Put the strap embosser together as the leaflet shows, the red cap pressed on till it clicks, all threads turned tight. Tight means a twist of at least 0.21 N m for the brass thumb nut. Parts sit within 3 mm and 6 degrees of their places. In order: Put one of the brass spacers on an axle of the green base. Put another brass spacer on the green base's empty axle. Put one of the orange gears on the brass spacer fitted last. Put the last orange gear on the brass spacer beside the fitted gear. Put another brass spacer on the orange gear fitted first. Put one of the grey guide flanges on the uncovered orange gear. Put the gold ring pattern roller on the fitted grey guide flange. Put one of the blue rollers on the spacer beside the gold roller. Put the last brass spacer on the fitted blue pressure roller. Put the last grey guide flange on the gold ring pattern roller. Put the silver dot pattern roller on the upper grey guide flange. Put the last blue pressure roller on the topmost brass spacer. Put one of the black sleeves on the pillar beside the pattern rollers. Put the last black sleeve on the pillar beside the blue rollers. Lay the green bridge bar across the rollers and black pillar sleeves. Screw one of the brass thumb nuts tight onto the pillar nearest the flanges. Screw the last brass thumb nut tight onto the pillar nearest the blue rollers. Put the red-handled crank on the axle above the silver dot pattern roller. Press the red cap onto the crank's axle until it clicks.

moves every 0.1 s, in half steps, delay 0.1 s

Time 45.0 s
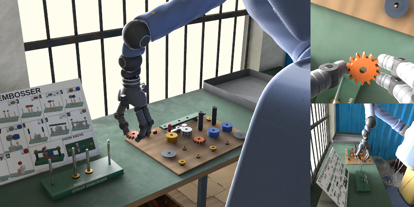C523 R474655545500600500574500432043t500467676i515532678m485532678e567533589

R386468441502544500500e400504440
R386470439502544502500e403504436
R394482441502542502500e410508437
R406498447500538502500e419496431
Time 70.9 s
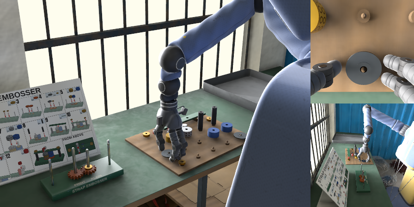C523 R511682560500600500557500418063t500457677i515542678m485542678e596549607

hold
Rt500505500
R501500496t500505500i500495500m500495500
Rt500505500i500495500
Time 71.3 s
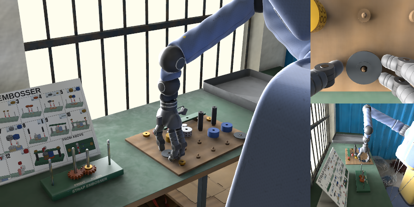C523 R511682560500600500557500418053t500461677i515537678m485536678e596549607

Rt500505500i500495500m500495500
R502500498t500505500i500495500m500495500
Rt500501500i500499500m500499500
Rt500504499i500498500m500498500
R502498498t500507498i500496499m500496499
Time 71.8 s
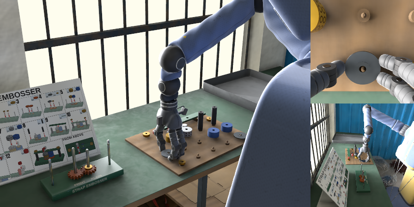C523 R511682560500600500557500418050t500462677i515535678m485534678e596549607

R502490498e504492497
R499476496i500495499m500495499
R495456495
R486442492
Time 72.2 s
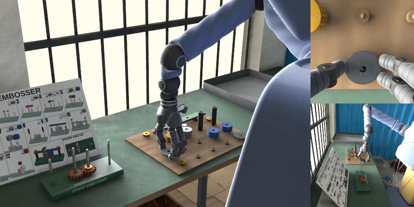C523 R511678560500600500557500418048t500464676i515534678m485534678e597546606

R462434478
R431430463e445458467
R406440451e417464458
R391450446e405474456
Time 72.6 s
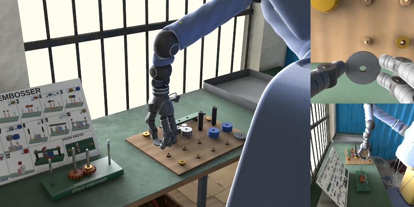C523 R498665553500600500557500418048t500463676i515534678m485534678e587537599

R391460446e403484454
R391458446500498500500e404484450
R393460446e409488447
R391458444e411488442
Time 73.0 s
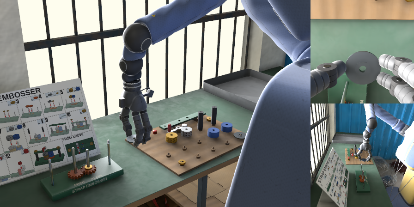C523 R472655541501600500558499418048t500463676i515534678m485534678e566533588

R389458444e410490439
R389458444e413490434
R391460444e417492429
R391462444
